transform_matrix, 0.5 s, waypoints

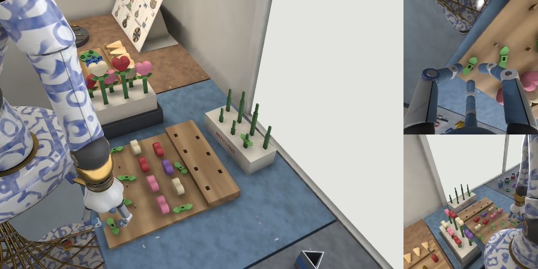R 224 -227 56, 0 0 -100, 100 6 0, 35, tips 0 -25 147, 22 12 146, -22 13 146. Base. Camera 162 -695 792, 40 58 -71, 84 -54 4
matrix: -0.061 0.998 0.002 0.224 0.998 0.061 -0.003 -0.227 -0.003 0.002 -1.000 0.056; gripper: 0.035; thumb: 0.000 -0.025 0.147; index: 0.022 0.012 0.146; middle: -0.022 0.013 0.146
base: 0.000 0.000 0.000

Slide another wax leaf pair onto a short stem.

matrix: -0.052 0.999 0.002 0.223 0.999 0.052 -0.003 -0.227 -0.003 0.002 -1.000 0.027; index: 0.023 0.013 0.146; middle: -0.022 0.013 0.147
